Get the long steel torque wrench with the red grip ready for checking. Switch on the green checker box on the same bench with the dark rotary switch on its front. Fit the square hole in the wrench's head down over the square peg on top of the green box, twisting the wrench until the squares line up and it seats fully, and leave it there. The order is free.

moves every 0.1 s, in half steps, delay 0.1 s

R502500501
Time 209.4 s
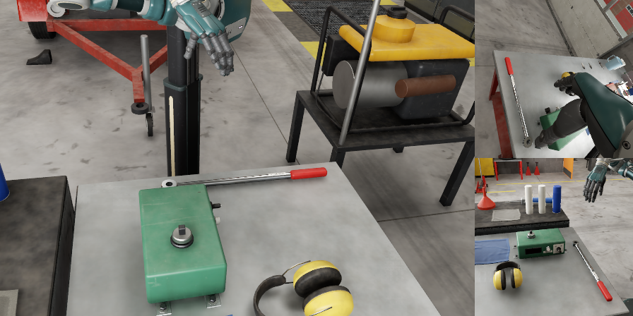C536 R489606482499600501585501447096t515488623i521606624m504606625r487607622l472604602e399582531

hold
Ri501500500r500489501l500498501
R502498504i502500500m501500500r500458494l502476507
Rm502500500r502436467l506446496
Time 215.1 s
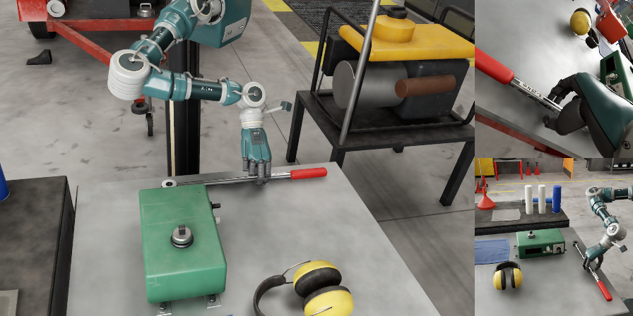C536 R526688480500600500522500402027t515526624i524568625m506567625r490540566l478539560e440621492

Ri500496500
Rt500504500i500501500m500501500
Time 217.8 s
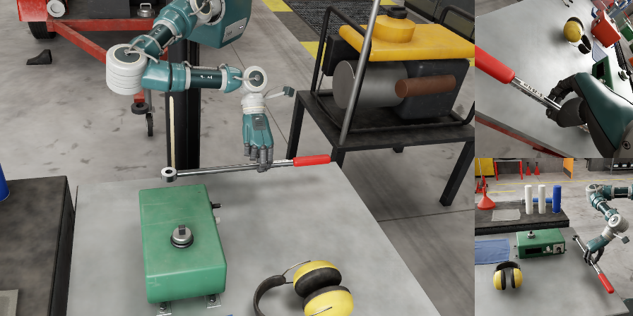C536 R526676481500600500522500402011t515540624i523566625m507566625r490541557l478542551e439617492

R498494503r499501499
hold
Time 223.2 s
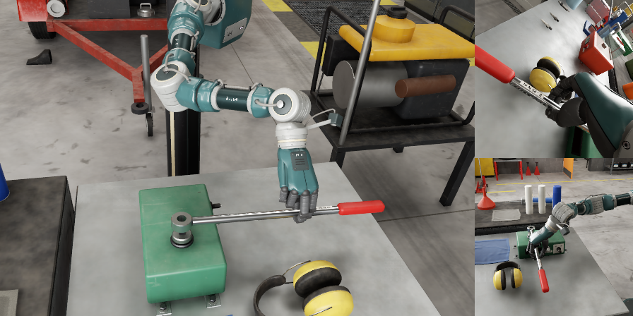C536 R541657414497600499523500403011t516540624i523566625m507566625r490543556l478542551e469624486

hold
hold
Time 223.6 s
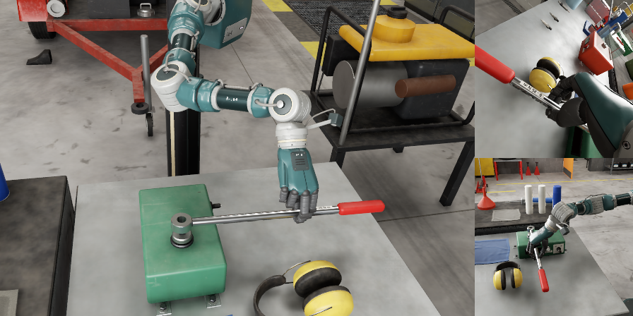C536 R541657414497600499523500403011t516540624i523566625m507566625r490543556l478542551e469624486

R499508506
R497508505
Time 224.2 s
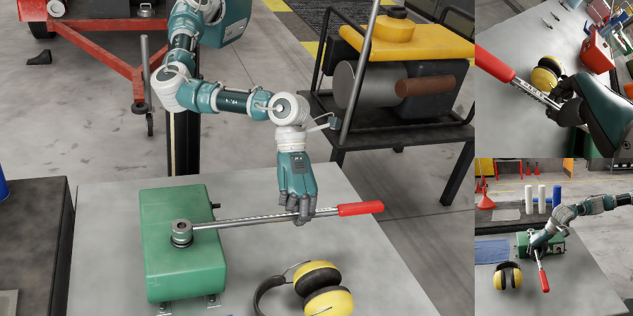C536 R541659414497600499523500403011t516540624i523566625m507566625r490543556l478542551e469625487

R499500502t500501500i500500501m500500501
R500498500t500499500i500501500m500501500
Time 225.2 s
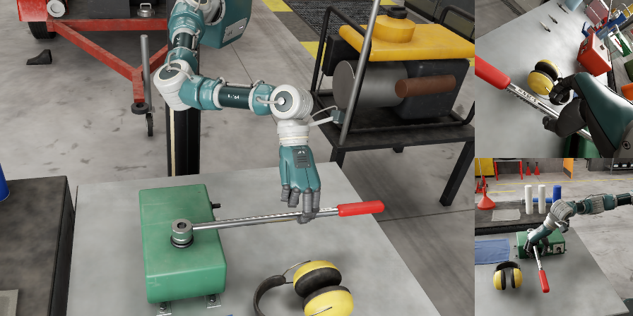C536 R542655413497600499523500403038t515521624i524574625m507574625r490541561l478540555e471623486

R498498503r500500502l500500502
Rm500499500r500500502
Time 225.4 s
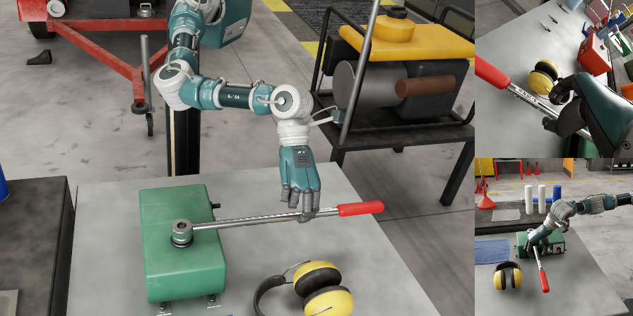C536 R542655413497600499523500403035t515522624i524572625m506572625r490541563l478540556e471623486

R489490503t500504500i500495500m500496500r500499503l501499503
R477478500m500495500r500499502
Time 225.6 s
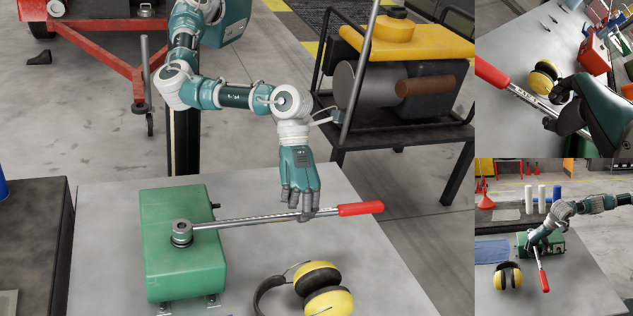C536 R541655413497600499523500403034t515522624i524571625m506571625r490541564l478540557e471623486

R452470494t500504500i500495500e464478497
R428472488t500504500i500495500m500495500l500500501e446478499
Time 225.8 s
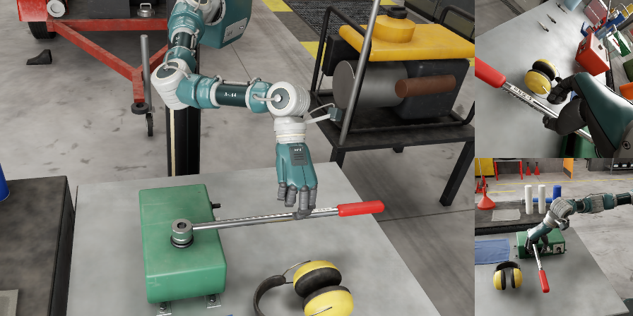C536 R539652412497600499523500403027t515525624i524567625m506567625r490540566l479539559e469622486

R405478483501500498500i500495500m500495500
R398488481t499504500i500495500m500495500
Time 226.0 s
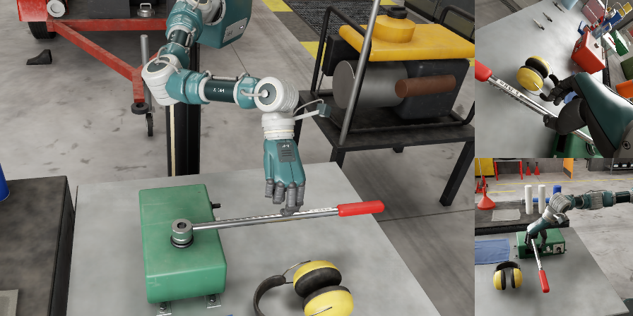C536 R531650411497600499523500403023t516527624i524565625m506565625r490540566l479539559e464620486

R397494480501500498500t499504500i500495500m500495500
R397498480t500504500i500495500m500495500
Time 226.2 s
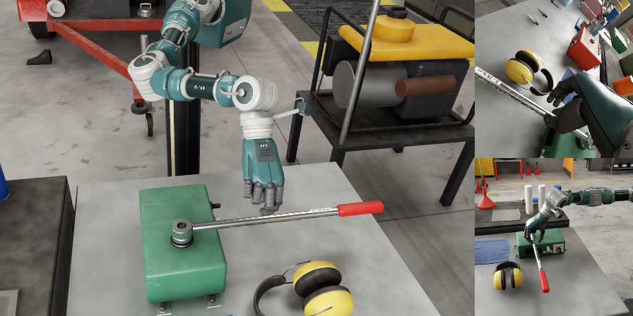C536 R520649408498600500523500403018t515529624i524562625m506562625r490540566l479539560e456618487

R397496480499500497500t500504500i500495500m500495500
R397496480t500504500i500495500m500495500
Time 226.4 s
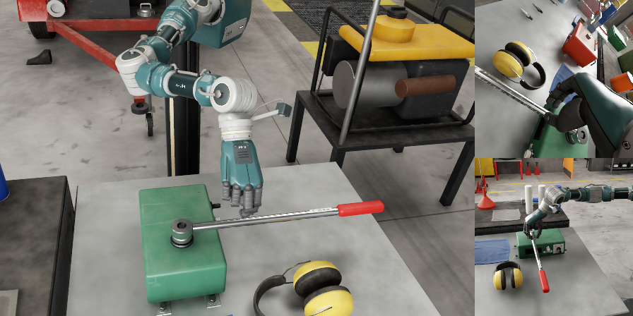C536 R512649407498600500523500403014t515531624i524560626m506559625r490540566l479539560e448616488

R397496480499502497500t500504500i500495500m500495500
R397496480t500504500i500494500m500495500
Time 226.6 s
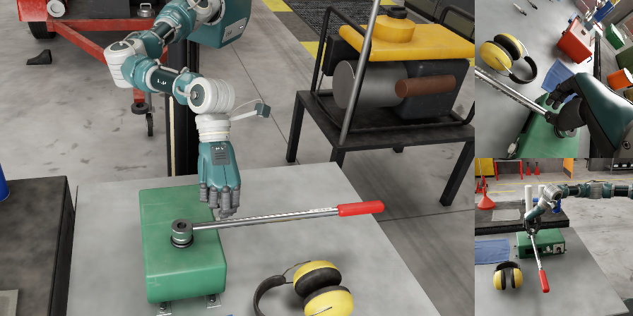C536 R500649404499600500523500403007t515534624i524556626m506556625r490540566l479539560e441612490

R409496483t500504500m500496500
R428496488t500504500m500497500
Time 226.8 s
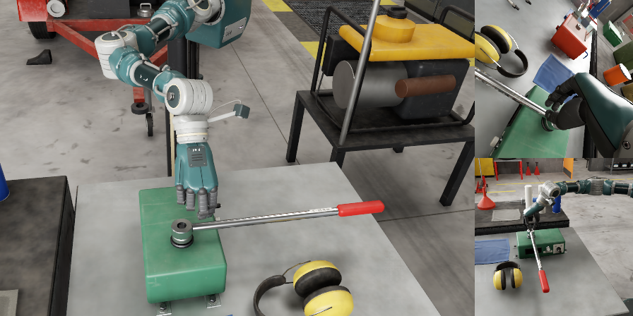C536 R489649402500600500522500403002t515536624i524553626m507553625r490540566l479539560e435608492

R454498495t500505500
Rt500505500
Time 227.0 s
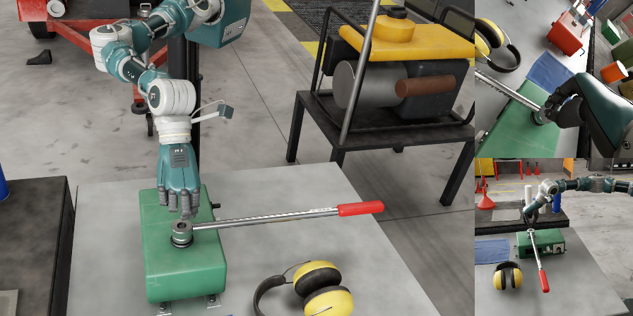C536 R484648400500600500522500403000t515538624i524551626m506551625r490540566l479539560e432605494

Rt500501500i500499500
Rt501513495i498493497m499493496r500500498l500500499
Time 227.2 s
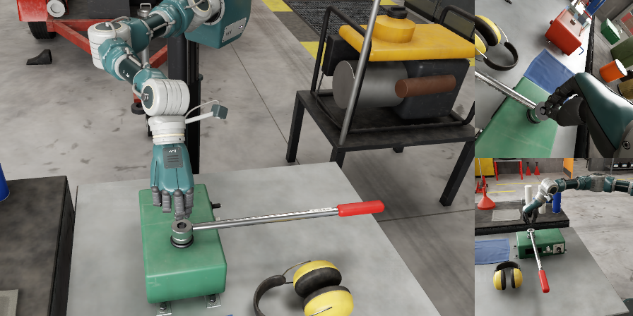C536 R481648400500600500522500403000t515540625i524551626m507551626r490540566l479539560e431603494

R500498504t503526487i496486493m498487492r500500497l501500497
Rt507543471i493478487m497479485
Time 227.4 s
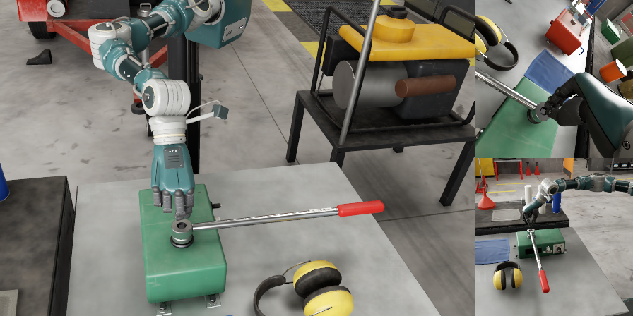C536 R482649400500600500522500403000t515542624i523549625m506549625r490540565l478539559e431603494

R499504506t505535480i495482491m498483490r500500497l501501497
R499512509t503525486i496487494m497489493r500500497l501501497
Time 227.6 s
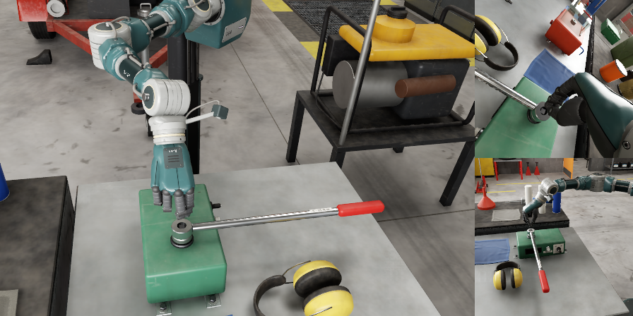C536 R481649400500600500522500403000t516546622i524549625m507548624r490540564l479539557e431603494

R501518510t502516492i497491496m498493496
R501520506t501507496i499495498m499498499r500500497l500500498
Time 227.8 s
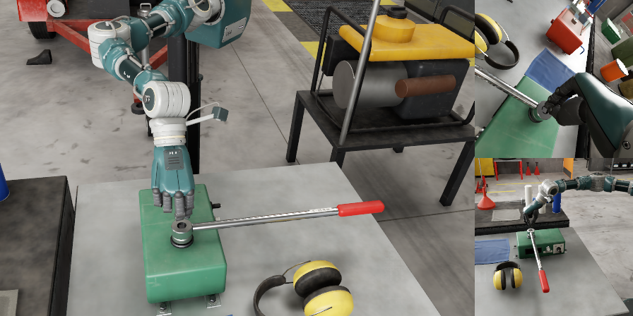C536 R481650401500600500522500403000t516546622i524550625m507548624r490540562l479540555e431603495

R500520504t499499499i500499500m499501501r500501497l500500498
R499518502t500497500i500501500m501503502l500500498
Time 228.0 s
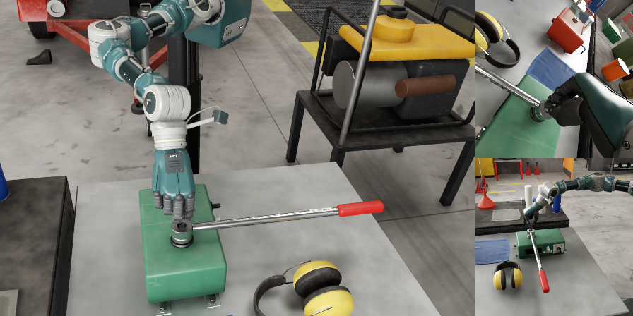C536 R482652401500600500522500403000t515546622i524550625m504547624r490540561l479540554e430603495

R498516503r500501498l500501498
R500516504r500502500l500501500
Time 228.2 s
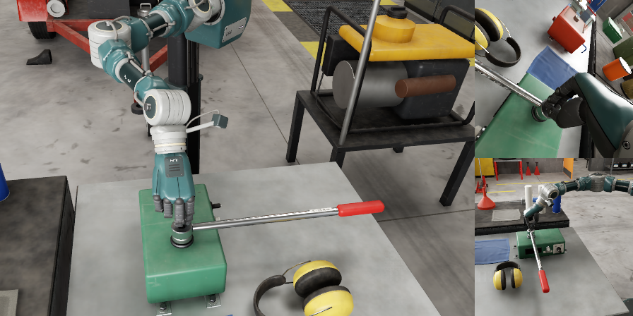C536 R482654401500600500522500403000t515543622i524550626m505549625r490541559l479540553e430603495

R500522504m500501500r500501501l500500501
R500530504l500500502
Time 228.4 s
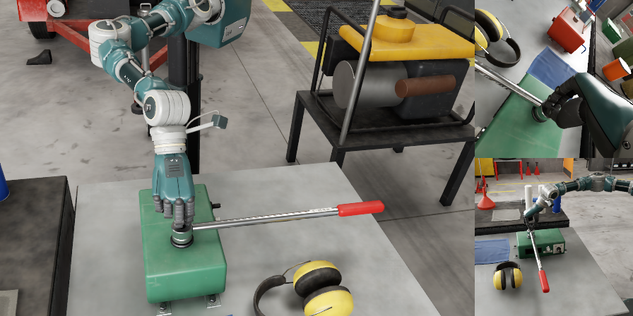C536 R482655401500600499522499403000t515542622i524551625m505550625r490542558l478541553e430603495

R500532504r500500501
Ri501500501r500500501
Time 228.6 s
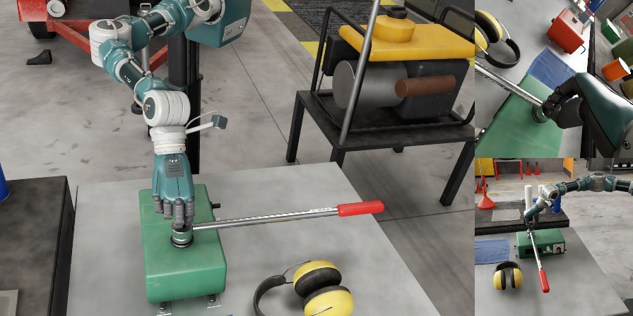C536 R482655400501600498522498402000t515542622i524550625m505549624r490542559l478541554e430603495

hold
Rm500500501
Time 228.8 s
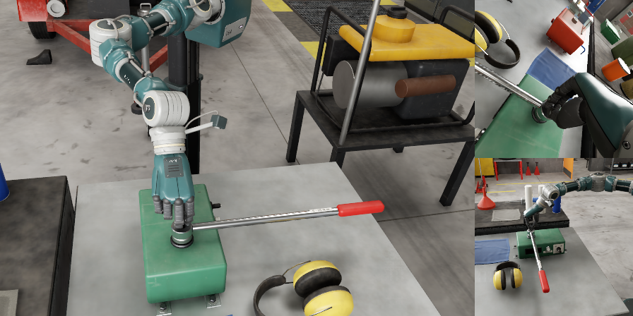C536 R482655400501600498522498402000t515542622i524549625m505549624r490542560l478541554e431603495

hold
R501532506t502520491i497493496m500491495l501499501
R500538507t505537479i495484491m499483489l501500500
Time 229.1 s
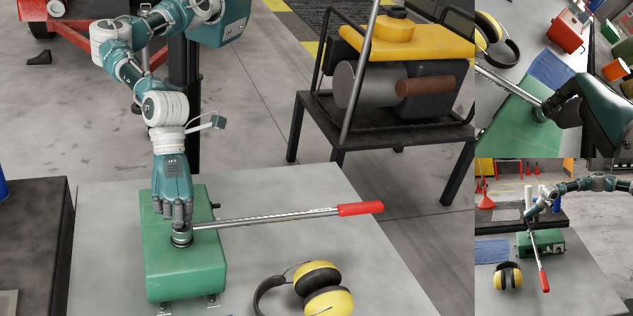C536 R482655400501600498522498402000t515541623i524548625m505549624r490542560l478541554e431603495

R500546507t508543470i493480487m499479485r500500498l500500498
R497550508t508539472
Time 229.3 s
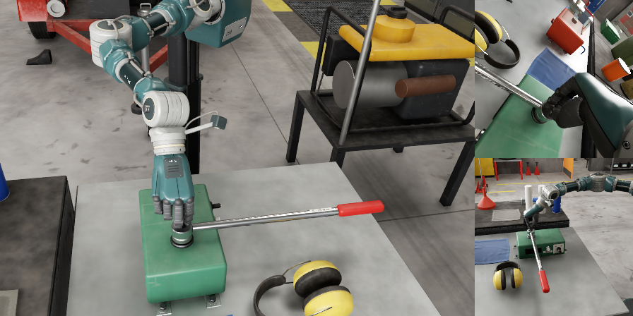C536 R482655400502600498522497402000t514546621i523547624m504547624r490542560l479540555e431603495

R497550508i494479488r499501497
Rl500501498
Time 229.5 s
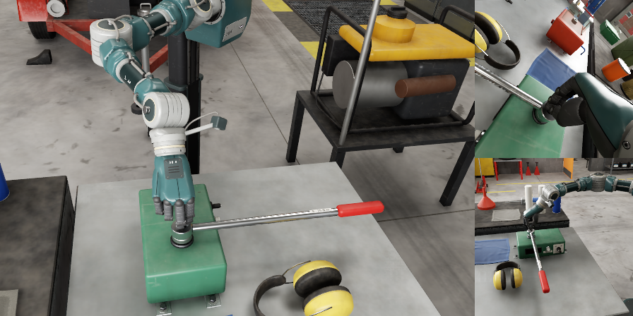C536 R482655400502600497522497402000t515548621i523547624m506547623r490542559l479541553e431603495

R498550511t508538473r500501498
hold
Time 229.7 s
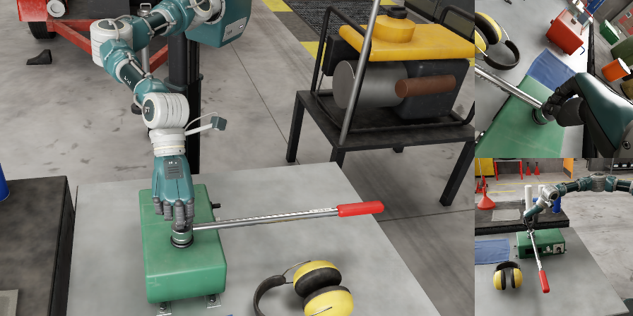C536 R482655400503600497522496402000t515548621i523546624m506547623r490542557l478541552e431603495

Rt506534476i495483490m498483488r500501498l500501499
Rt504528482i496486493m498486491l500500499
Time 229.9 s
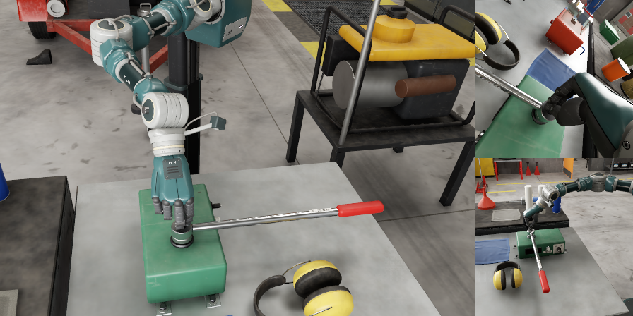C536 R482655400503600497522496402000t515549621i523546624m506547623r490543556l478541551e431603495

R499534509t503522485i498491495m498490493r500500499
R497508508t500503496i502505501m499504500r500498504l500500502
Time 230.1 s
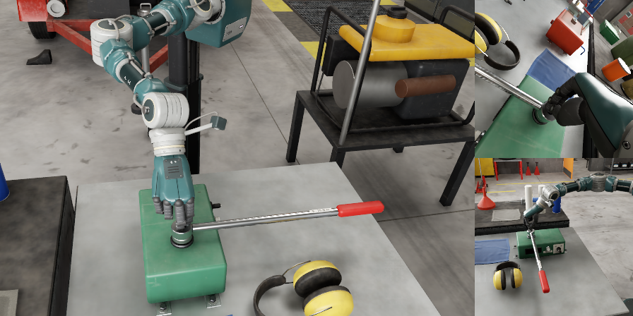C536 R482655400503600497522496402000t515548621i522547624m506547623r490543555l478542551e431604495

R500488507t498481501i504518503m498518503r500497508l501498505
R504472509t497474502i501520504m497522504r500498509l501498506
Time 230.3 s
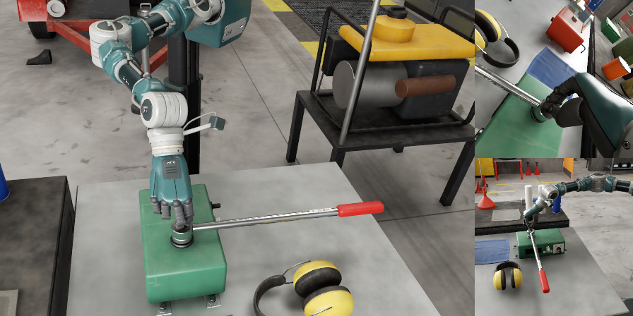C536 R481655400501600499522499402000t516548620i526548624m507550623r490542557l478542551e431604495

R505464508i501520503m498520504
R504468509t500487502m499509501r500500504
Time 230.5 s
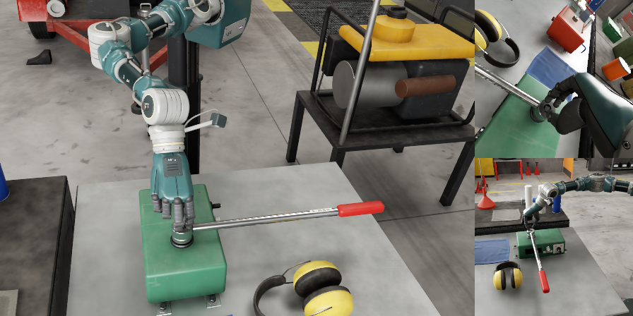C536 R481652400500600500522500402019t514530622i527564627m505566627r490540563l478540556e430603495

R500478507500500500500t500497501i498504499m500502500l500500502
Rm501499499
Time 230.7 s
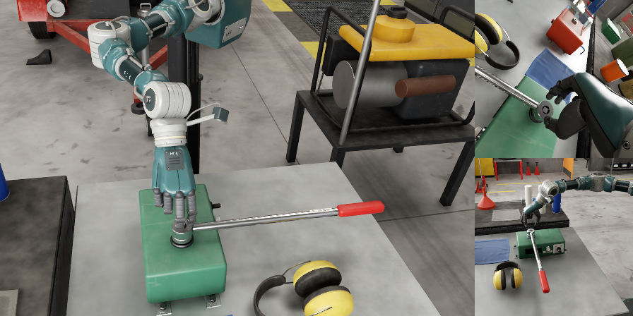C536 R482650401500600500522500403032t514523623i527570627m504571627r490540565l478540557e430603495

Ri498500499l500500502
Rt501501501m501499499
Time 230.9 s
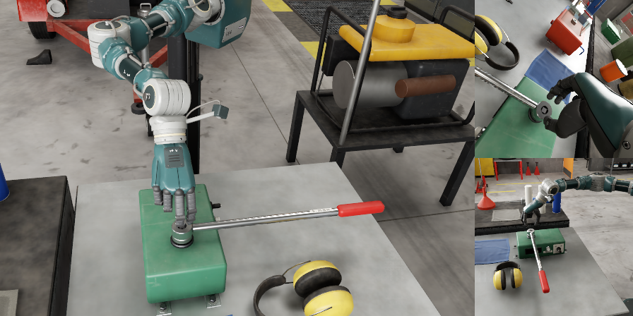C536 R482649401500600500522500403032t514523623i525570627m505570627r490540566l478540558e430603495

Ri499499500
Ri500499500l501500501
Rt501501501i499499499m501499499
hold
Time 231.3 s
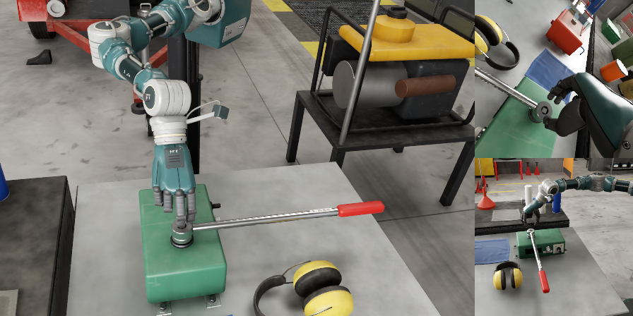C536 R482649401500600500522500403029t515524624i524568626m506569625r490540566l479540559e431603495

R495500504
Rt500501500
hold
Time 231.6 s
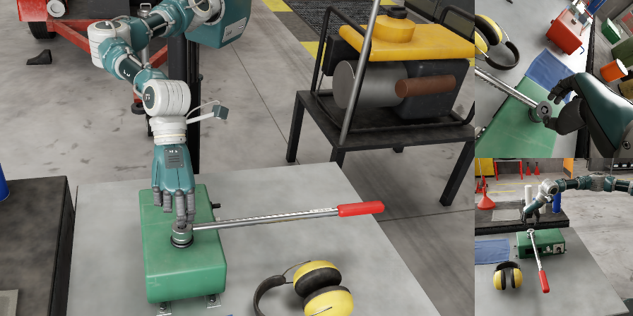C536 R481649401500600500522500402029t515525625i524568625m507568625r490540566l479540559e430603495

hold
R511496521500498507500
